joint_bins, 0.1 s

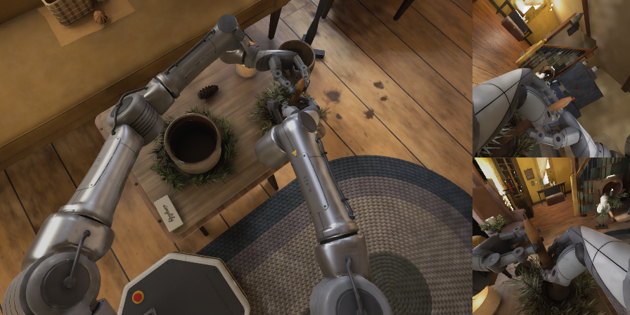R joints 92 -6 -78 46 -146 53 -43, 725 341 805, 36 67 -64, 88 -47 0, 26, tips 15 27 134, 26 70 136, 6 69 135, -11 46 60. L joints 43 52 -15 54 139 -71 10, 732 354 870, -18 -98 1, -98 18 2, 17, tips 15 -30 135, 26 -63 136, 7 -63 136, -11 -46 60. Torso joints 538. Camera 348 134 1498, 19 24 -95, 81 -59 2

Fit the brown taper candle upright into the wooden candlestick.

128 128 128 128 128 128 128 65 128 127 127 128 128 128 128 129 128 128 128 128 128 128 128 128 128 128 128 42 128 129 128 128 128 128 128 128 128 128 128 128 128
